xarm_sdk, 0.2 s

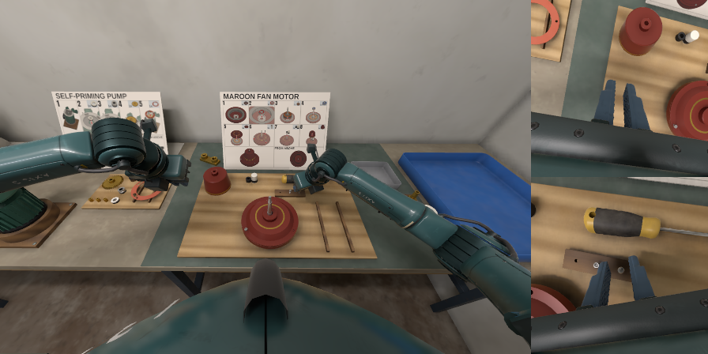R 555 -123 850, 44 18 -88, 38 -93 0, 26. L 450 223 986, 47 -1 -88, -2 -100 0, 13. Base. Head 0 45. Camera 111 0 1337, 71 0 -70, 0 -100 0
right.set_servo_cartesian([554.9, -122.9, 849.9, -179.9, -28.2, 22.1])
right.set_gripper_position(198)
left.set_servo_cartesian([449.6, 222.5, 986.3, -180.0, -27.8, -1.4])
left.set_gripper_position(98)
base.move(0.0, 0.0, 0.0)
head.move(0.1, 44.6)

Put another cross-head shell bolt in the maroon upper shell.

right.set_servo_cartesian([554.9, -122.9, 843.8, -179.9, -28.3, 22.1])
left.set_servo_cartesian([449.4, 222.5, 986.4, -180.0, -27.8, -1.4])
base.move(-0.1, 0.0, 0.0)
